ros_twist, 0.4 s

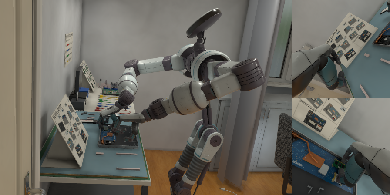R 606 -37 25, 2 0 -100, 100 -6 2, 12, tips 24 35 133, 26 79 135, 9 56 79. L 560 456 167, 37 17 -91, -90 33 -30, 16, tips 24 -32 133, 26 -84 135, 9 -54 93. Base. Camera 702 1826 751, -18 -95 -25, -98 15 11

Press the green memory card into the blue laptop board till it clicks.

right_twist: {linear: {x: 0.000, y: 0.000, z: 0.000}, angular: {x: 0.00, y: 0.00, z: 0.00}}
right_gripper: {position: 0.018}
right_thumb: {thumb_x: -0.002, thumb_y: -0.024, thumb_z: 0.007}
right_index: {index_x: -0.004, index_y: 0.024, index_z: 0.005}
right_middle: {middle_x: 0.000, middle_y: 0.000, middle_z: 0.000}
left_twist: {linear: {x: 0.000, y: 0.000, z: 0.000}, angular: {x: 0.00, y: 0.00, z: 0.00}}
left_gripper: {position: 0.017}
left_thumb: {thumb_x: 0.000, thumb_y: 0.000, thumb_z: 0.000}
left_index: {index_x: 0.000, index_y: 0.000, index_z: 0.000}
left_middle: {middle_x: 0.000, middle_y: 0.000, middle_z: 0.000}
cmd_vel: {linear: {x: 0.000, y: 0.000}, angular: {z: 0.000}}
